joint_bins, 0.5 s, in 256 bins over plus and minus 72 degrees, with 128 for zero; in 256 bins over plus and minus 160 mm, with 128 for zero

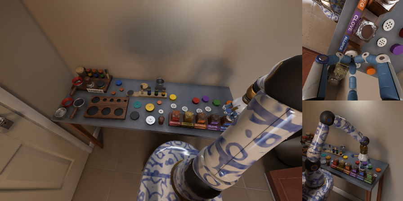R joints 30 18 -8 116 4 46 -39, 378 -239 925, 1 0 -100, 100 -3 1, 10, tips 0 -13 133, 11 7 132, -11 7 132. Torso joints 503. Base. Camera 13 159 1518, 58 7 -81, 11 -99 0

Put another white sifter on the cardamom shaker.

122 135 117 105 133 145 178 81 128 121 127 135 132 128 121 132 128 129 128 128 128
